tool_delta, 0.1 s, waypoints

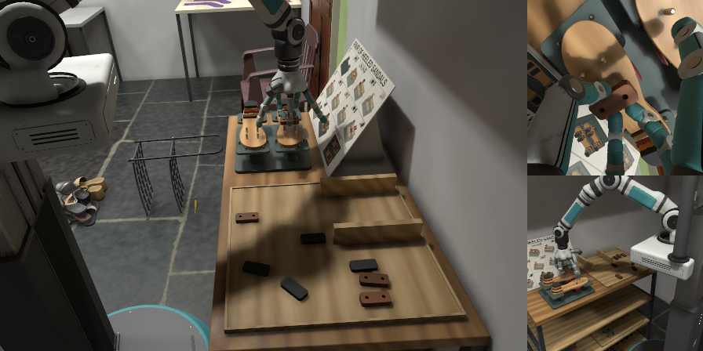R 53 524 1067, 0 100 0, -4 0 100, 25, tips 0 -21 147, 89 -29 145, 11 17 146, -12 16 146, -98 -32 141. Base. Camera 1442, -2 56 83, 100 4 0

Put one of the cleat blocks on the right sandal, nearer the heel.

R500500500500500502486t500508496i501500500m501493498r499495499l499499499 B500500500
